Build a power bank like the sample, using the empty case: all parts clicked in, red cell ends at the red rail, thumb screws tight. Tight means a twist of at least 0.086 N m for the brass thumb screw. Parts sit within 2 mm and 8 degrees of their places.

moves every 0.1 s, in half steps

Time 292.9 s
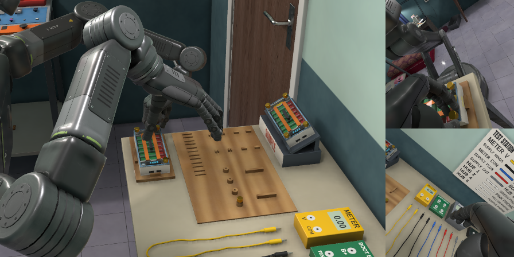C532 R494629452500600500598500519096t515488623i521606624m504606625r487607622l472604602e452616379 L474705585499600500590501544011t514466624i524440625m506440625r490457556l478458551e428637608

L494496502500370500500t500502500i500497500
L494496502500368500500i500497500m500498500r500500501l500500501e403498557
L494498500500370500500t501501500r500502504l500501504
L496498500500368498500r500501503l500501503e387492548
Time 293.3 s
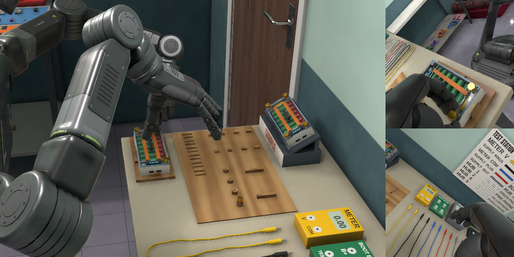C532 R493629452500600500598500519096t515488623i521606624m504606625r487607622l472604602e452616379 L474705585498600500513500599017t514469624i524437625m506437625r490458559l478459553e411637619

L496498498500374498500t501502500m501499500r500502506l501502505
L496496498500378498500t500501501l500500503
L496496496500390498500r500500504l500500503
L496496496500406498500r500500502
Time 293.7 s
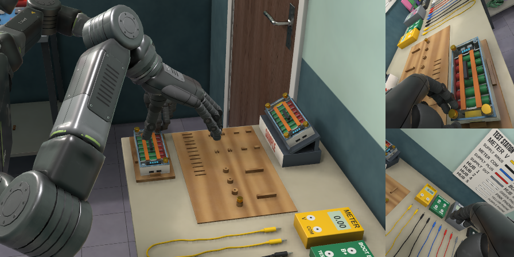C532 R493629452500600500598500519096t515488623i521606624m504606625r487607622l472604602e452616379 L473705585498600500439499579019t515470625i524437625m507436625r490459564l478460557e391637625

L496498496500420498500r500500502
L496498496500424498500l501500501
L498498494500426500500r500500501
L498496494500426500500r500500501e484514500
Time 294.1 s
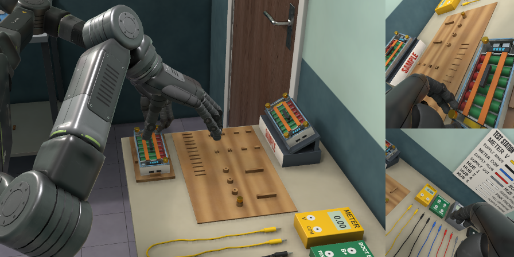C532 R493629452500600500598500519096t515488623i521606624m504606625r487607622l472604602e452616379 L473705585499600500408499540018t515470625i524437625m507436625r490460566l479460558e383637626

L500498496502428500500l500501501
L500498498502422500500
L502496498500418498500
L502496498500412498500
